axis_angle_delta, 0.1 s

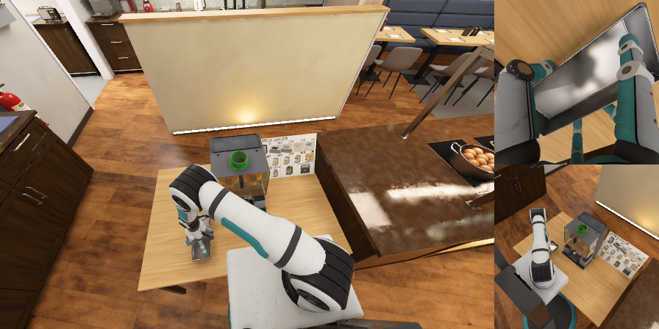R 376 387 69, 0 0 -100, 0 100 0, 101, tips 0 -63 146, 96 -31 143, 31 46 146, -31 46 147, -97 -31 142. Base. Head -9 52. Camera 17 179 1112, 61 -10 -78, -15 -99 0

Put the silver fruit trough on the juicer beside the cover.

position: 0.0 0.0 1.3; rotation: -0.91 -0.09 0.41 0.2; gripper: 8.6; thumb: 0.0 3.1 -0.6; index: -0.1 0.0 0.1; middle: -1.1 -2.4 -0.5; ring: 1.1 -2.5 -0.5; little: 0.0 0.0 0.0
base: 0.0 0.0 0.0
